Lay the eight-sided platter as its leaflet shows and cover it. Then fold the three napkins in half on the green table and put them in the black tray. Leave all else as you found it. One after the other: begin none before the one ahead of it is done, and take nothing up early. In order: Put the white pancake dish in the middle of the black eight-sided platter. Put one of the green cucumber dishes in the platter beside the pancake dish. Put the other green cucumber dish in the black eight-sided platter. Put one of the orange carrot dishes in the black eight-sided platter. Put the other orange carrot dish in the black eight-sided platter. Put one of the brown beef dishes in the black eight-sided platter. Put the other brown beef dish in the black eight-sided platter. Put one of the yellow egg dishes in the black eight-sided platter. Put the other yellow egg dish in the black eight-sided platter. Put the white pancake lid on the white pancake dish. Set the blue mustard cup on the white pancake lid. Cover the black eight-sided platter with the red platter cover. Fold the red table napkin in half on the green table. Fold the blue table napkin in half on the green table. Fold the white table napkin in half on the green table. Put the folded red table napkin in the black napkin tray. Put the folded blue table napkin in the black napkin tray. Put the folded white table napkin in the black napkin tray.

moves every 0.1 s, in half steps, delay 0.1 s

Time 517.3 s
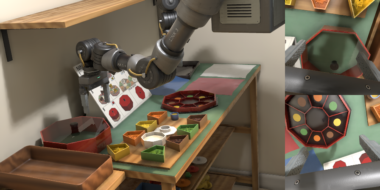C518 R520626723500600500447500415110e573532736 L445630634500600500447500415110e502586583

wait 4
Le500496508
hold
Le495492510
hold
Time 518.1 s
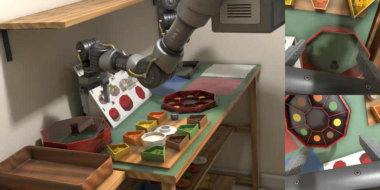C518 R520626723500600500447500415110e573532736 L445630635500600500447500415110e502586584

Le491488511
L504500493
L506500483
L514506462
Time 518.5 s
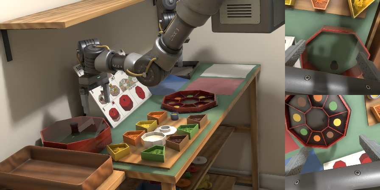C518 R520626723500600500447500415110e573532736 L445630634500600500447500415110e501584586

L521506443
L528510425
L531510416
L525508436
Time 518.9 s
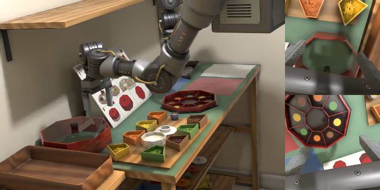C518 R520626723500600500447500415110e573532736 L448631626500600500447500415110e509591582

L512504469
hold
hold
hold
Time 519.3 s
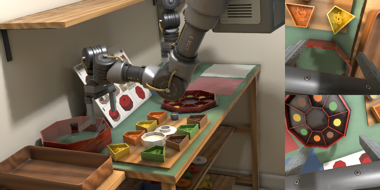C518 R520626723500600500447500415110e573532736 L452633615500600500447500415110e515594580

hold
R499500496
R486504488500496506500
R467512476501488513500
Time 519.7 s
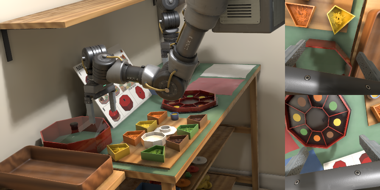C518 R520626723500600500447500415110e573532736 L452633615500600500447500415110e514594580

R445520458502482520500e493534487
R424522442503478527500e492552480
R411522427504478534500e492564474
R397518416508478541500e495572469
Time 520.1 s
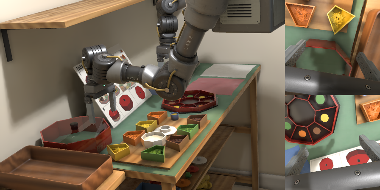C518 R510630716487599500457495410110e572538733 L452633616500600500447500415110e514594580

R393510408510480546500e497584462 Le500498506
R392498407512488549500e503594453
R401486414514498547500e510600447
R418478429515508543500e518606437
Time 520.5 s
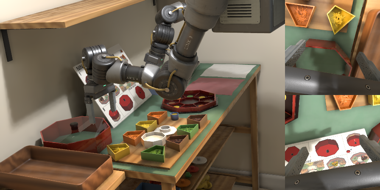C518 R488632698458591503472490405110e570554725 L452633616500600500447500415110e514594580

R440472444514518536500e527608429
R466472461510528526500e535608421
R494476476506536516500e544604412
R526488492501540504500e552596409
